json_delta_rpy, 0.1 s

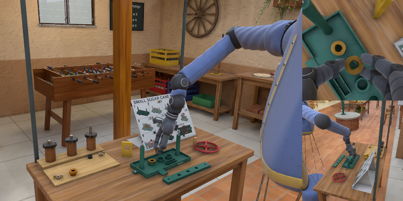R 618 -391 81, 28 9 -96, 41 -91 3, 28, tips 0 -25 176, 15 25 178, -15 25 178. Base. Camera 220 802 685, 34 -90 -27, -93 -36 3

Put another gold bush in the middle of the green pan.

{"arm": {"position": {"x": -3.1, "y": -0.1, "z": -5.0}, "grip": 0.08}}
